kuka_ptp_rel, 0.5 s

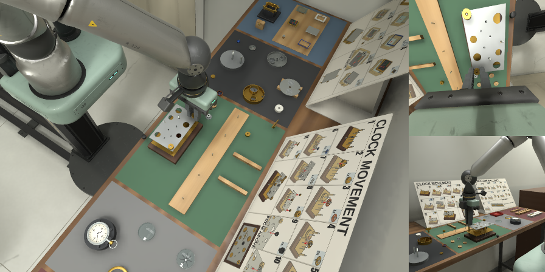R joints 32 33 55 119 -37 47 -41, 463 96 930, 0 0 -100, -100 7 0, 13. Torso joints 516. Base. Camera 693 -234 1586, -23 39 -89, 85 53 1

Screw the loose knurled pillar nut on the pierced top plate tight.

PTP_REL {A1 -11.35, A2 -5.81, A3 -15.09, A4 0.01, A5 11.78, A6 -4.35, A7 52.67}
GRIP(0.4)
